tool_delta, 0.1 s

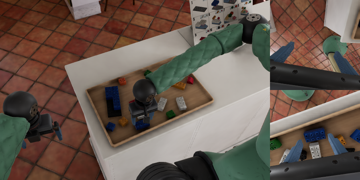R 41 974 573, 0 100 -1, -94 -1 -35, 69. L -309 803 387, 0 100 0, 97 0 26, 110. Base. Camera 1033, 1 80 60, 100 -1 0

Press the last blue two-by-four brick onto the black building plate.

R501500509 L500500500500500500500 B500500500
